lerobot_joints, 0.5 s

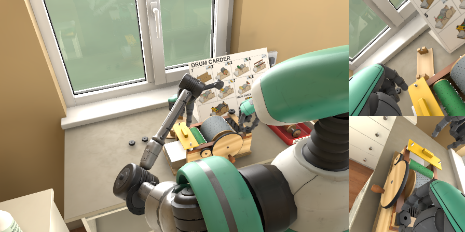R joints 67 58 -67 101 99 -64 -40, 473 -163 987, 0 -1 -100, 25 97 -1, 10, tips 10 30 124, 19 66 125, 7 45 70, -9 41 63, -21 40 56. L joints 56 22 -45 102 26 -99 46, 542 72 1053, -1 3 -100, -100 -1 1, 35, tips 15 -12 124, 15 -81 125, 7 -43 74, -10 -41 66, -21 -39 60. Torso joints 320. Base. Camera -215 331 1655, 77 -22 -59, -31 -95 -5
{"right_j1.pos": 66.8, "right_j2.pos": 58.0, "right_j3.pos": -66.9, "right_j4.pos": 101.2, "right_j5.pos": 98.8, "right_j6.pos": -63.5, "right_j7.pos": -40.1, "right_grip.pos": 11, "right_thumb_x.pos": 9.8, "right_thumb_y.pos": 30.0, "right_thumb_z.pos": 124.4, "right_index_x.pos": 19.4, "right_index_y.pos": 65.9, "right_index_z.pos": 125.0, "right_middle_x.pos": 6.5, "right_middle_y.pos": 44.7, "right_middle_z.pos": 69.9, "right_ring_x.pos": -9.5, "right_ring_y.pos": 40.9, "right_ring_z.pos": 62.8, "right_little_x.pos": -21.4, "right_little_y.pos": 40.3, "right_little_z.pos": 56.2, "left_j1.pos": 56.5, "left_j2.pos": 21.7, "left_j3.pos": -44.7, "left_j4.pos": 102.1, "left_j5.pos": 26.3, "left_j6.pos": -99.5, "left_j7.pos": 45.9, "left_grip.pos": 36, "left_thumb_x.pos": 14.7, "left_thumb_y.pos": -12.1, "left_thumb_z.pos": 124.2, "left_index_x.pos": 14.6, "left_index_y.pos": -80.7, "left_index_z.pos": 125.2, "left_middle_x.pos": 6.7, "left_middle_y.pos": -43.1, "left_middle_z.pos": 74.3, "left_ring_x.pos": -9.9, "left_ring_y.pos": -40.5, "left_ring_z.pos": 66.2, "left_little_x.pos": -21.0, "left_little_y.pos": -38.7, "left_little_z.pos": 59.7, "t1.pos": 319.9, "forward.pos": 0.0, "left.pos": 0.0, "turn_left.pos": 0.0}

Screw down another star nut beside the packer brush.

{"right_j1.pos": 66.8, "right_j2.pos": 58.0, "right_j3.pos": -66.9, "right_j4.pos": 101.3, "right_j5.pos": 98.7, "right_j6.pos": -63.5, "right_j7.pos": -40.0, "right_grip.pos": 18, "right_thumb_x.pos": 16.0, "right_thumb_y.pos": 25.4, "right_thumb_z.pos": 124.3, "right_index_x.pos": 14.7, "right_index_y.pos": 72.3, "right_index_z.pos": 125.3, "right_middle_x.pos": 6.5, "right_middle_y.pos": 44.7, "right_middle_z.pos": 69.1, "right_ring_x.pos": -9.5, "right_ring_y.pos": 40.9, "right_ring_z.pos": 63.0, "right_little_x.pos": -21.2, "right_little_y.pos": 40.3, "right_little_z.pos": 56.2, "left_j1.pos": 56.5, "left_j2.pos": 21.7, "left_j3.pos": -44.7, "left_j4.pos": 102.1, "left_j5.pos": 26.3, "left_j6.pos": -99.5, "left_j7.pos": 45.8, "left_grip.pos": 37, "left_thumb_x.pos": 14.9, "left_thumb_y.pos": -12.5, "left_thumb_z.pos": 124.3, "left_index_x.pos": 14.7, "left_index_y.pos": -80.2, "left_index_z.pos": 125.3, "left_middle_x.pos": 6.7, "left_middle_y.pos": -43.1, "left_middle_z.pos": 74.4, "left_ring_x.pos": -10.0, "left_ring_y.pos": -40.7, "left_ring_z.pos": 65.5, "left_little_x.pos": -20.7, "left_little_y.pos": -38.6, "left_little_z.pos": 59.7, "t1.pos": 319.9, "forward.pos": 0.0, "left.pos": 0.0, "turn_left.pos": 0.0}
